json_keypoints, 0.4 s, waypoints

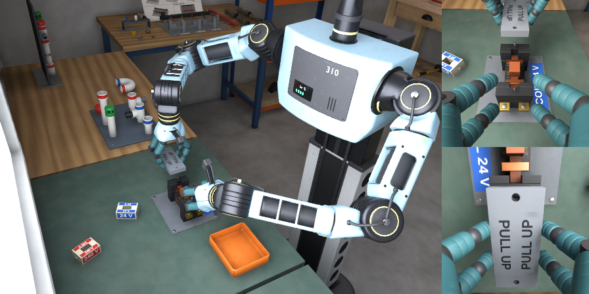R 406 -268 111, 0 1 -100, 98 -20 0, 43, tips 19 -29 130, 19 30 131, -19 30 131, -19 -29 131. L 443 -84 125, -17 -80 -58, -98 20 0, 35, tips 19 25 131, 19 -25 131, -19 -25 131, -19 25 131. Base. Camera 917 518 815, -55 -61 -58, -76 64 5
{"right": {"points": [405.8, -268.6, 231.1, 375.2, -261.5, 111.0, 437.2, -274.0, 111.2], "thumb": [18.6, -29.1, 130.0], "index": [18.6, 30.3, 130.8], "middle": [-18.6, 30.3, 130.8], "ring": [-18.6, -29.2, 130.7]}, "left": {"points": [463.0, 12.2, 194.0, 416.5, -78.4, 125.0, 470.0, -89.3, 124.8], "thumb": [18.6, 25.4, 131.3], "index": [18.6, -25.4, 131.3], "middle": [-18.6, -25.4, 131.3], "ring": [-18.6, 25.3, 131.3]}, "base": [0.0, 0.0, 0.000]}

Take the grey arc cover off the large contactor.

{"right": {"points": [392.0, -334.1, 165.7, 368.4, -329.1, 45.7, 415.7, -338.7, 45.8], "thumb": [18.6, -5.9, 122.2], "index": [18.6, -7.7, 114.8], "middle": [-18.6, -7.8, 114.8], "ring": [-18.6, 7.8, 114.7]}, "left": {"points": [446.0, -70.4, 185.9, 399.8, -161.1, 116.7, 453.3, -171.9, 116.7], "thumb": [18.6, 25.2, 130.5], "index": [18.6, -25.3, 131.4], "middle": [-18.6, -25.3, 131.4], "ring": [-18.6, 25.3, 131.4]}, "base": [-0.3, -0.2, 0.000]}
